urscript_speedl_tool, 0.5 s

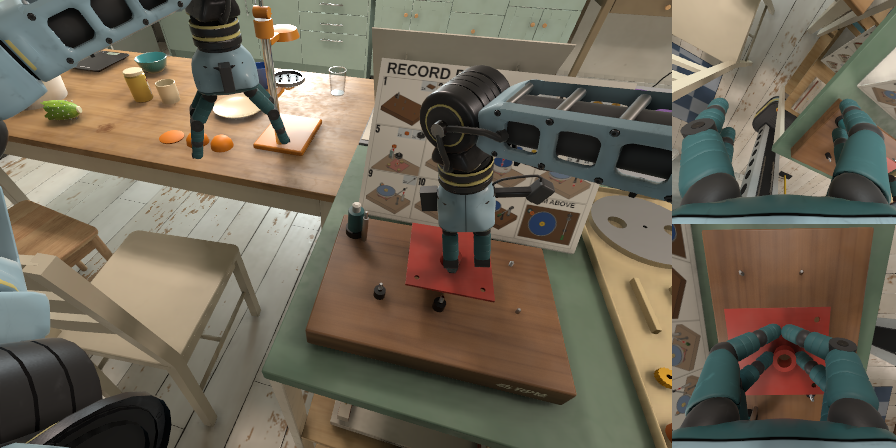R 187 371 298, 26 96 -7, -25 0 -97, 0, tips 19 -10 127, 19 5 125, -19 20 131, -19 -19 131. L -151 278 459, -1 100 0, 95 1 32, 112, tips 19 66 131, 19 -66 131, -19 -66 131, -19 66 131. Base. Camera 492, 0 72 70, 100 0 0

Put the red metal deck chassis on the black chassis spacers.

speedl(in_tool([-0.069, 0.011, 0.000, 0.00, 0.00, 0.00]), a=5) # right
rq_move(255) # right
set_thumb([0.000, 0.000, 0.000]) # right
set_index([0.000, 0.000, 0.000]) # right
set_middle([0.000, 0.000, 0.000]) # right
set_ring([0.000, 0.000, 0.000]) # right
speedl(in_tool([0.000, 0.000, 0.000, 0.00, 0.00, 0.00]), a=5) # left
rq_move(0) # left
set_thumb([0.000, 0.000, 0.000]) # left
set_index([0.000, 0.000, 0.000]) # left
set_middle([0.000, 0.000, 0.000]) # left
set_ring([0.000, 0.000, 0.000]) # left
set_base([0.000, 0.000, 0.000])
